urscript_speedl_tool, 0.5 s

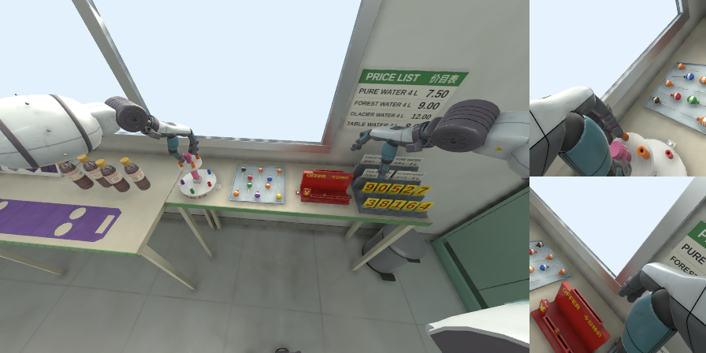R 360 414 456, -3 99 10, -30 -10 95, 119, tips 21 -14 152, 30 130 154, 6 130 154. L -320 475 561, 0 100 -1, -50 -1 -87, 38, tips 22 -29 153, 30 -87 155, 5 -87 154. Base. Camera 678, 0 74 68, 100 0 0

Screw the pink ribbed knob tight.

speedl(in_tool([0.000, 0.000, 0.000, 0.00, 0.00, 0.00]), a=5) # right
rq_move(0) # right
set_thumb([0.000, 0.000, 0.000]) # right
set_index([0.000, 0.000, 0.000]) # right
set_middle([0.000, 0.000, 0.000]) # right
speedl(in_tool([-0.001, -0.003, 0.000, -0.01, 0.00, -1.33]), a=5) # left
rq_move(173) # left
set_thumb([0.000, 0.000, 0.000]) # left
set_index([0.000, 0.000, 0.000]) # left
set_middle([0.000, 0.000, 0.000]) # left
set_base([0.000, 0.000, 0.000])
